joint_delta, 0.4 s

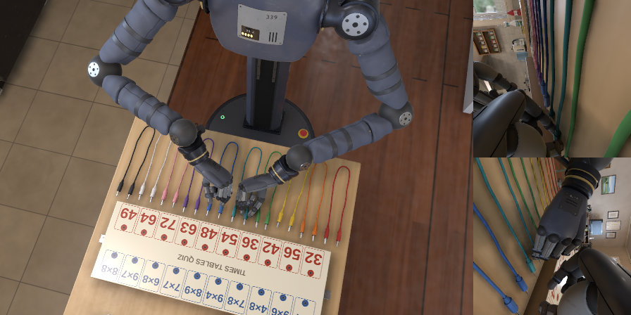R joints 42 39 -65 114 34 -43 -30, 520 -33 62, 67 3 -74, 1 100 5, 9, tips 15 30 124, 15 63 125, 6 44 74, -10 40 66, -22 39 60. L joints 20 37 -52 110 20 -29 -45, 519 54 11, 82 -4 -57, 1 100 -6, 0, tips 14 -36 124, 16 -58 126, 6 -44 71, -10 -40 63, -21 -39 57. Torso joints 795. Base. Camera 854 121 1291, -36 -10 -93, -23 97 -1

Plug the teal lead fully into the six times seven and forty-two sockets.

R475445498480420493517501t500500500i500501500m500500500r500500500l500500500 L518582502536560520503500t501494498i501509497m500500495r500500496l500499496 B500500500
